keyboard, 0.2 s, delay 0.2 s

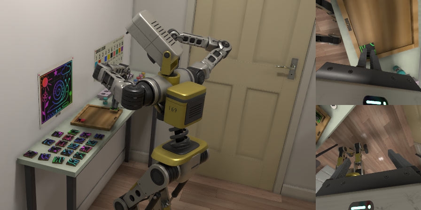R 119 648 1997, 0 100 0, 65 0 76, 110. L -170 853 1941, -16 97 -20, -77 0 63, 11. Base. Camera 904, 3 39 92, 100 -9 0

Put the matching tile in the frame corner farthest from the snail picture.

L> x11
